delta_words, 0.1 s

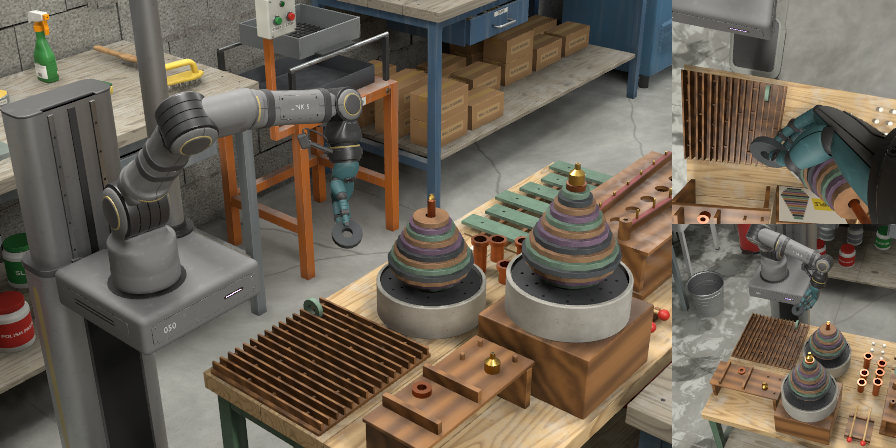R -17 874 1641, 12 52 -84, -8 85 52, 6, tips 13 29 104, 19 47 105, 3 48 105. Base. Camera 1089, -2 47 88, 100 4 0

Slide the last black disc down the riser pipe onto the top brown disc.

R right 58 up 28 away 26 tipnear 13 ccw 12 tipright 3 close 6t503517494i498489495m500495498 B500500500
